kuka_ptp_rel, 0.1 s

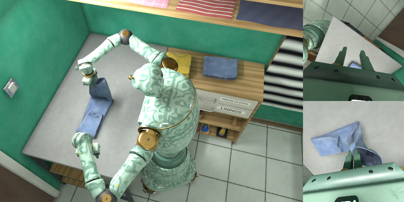R joints 117 26 -110 87 -101 95 30, 537 -129 208, 0 1 -100, -3 -100 -1, 5. L joints 109 77 -88 131 140 -120 25, 362 323 227, -1 0 -100, 94 33 0, 40. Torso joints 299. Base. Camera -87 691 1501, 15 -52 -84, -97 -24 -2

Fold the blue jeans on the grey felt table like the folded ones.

R: PTP_REL {A1 0.30, A2 1.86, A3 -0.34, A4 1.21, A5 -0.20, A6 0.00, A7 -0.02}
R: GRIP(0.0)
L: PTP_REL {A1 0.04, A2 0.01, A3 0.01, A4 0.07, A5 0.04, A6 -0.02, A7 0.08}
SET_base({forward 1.0, left 4.9, turn_left 0.51})
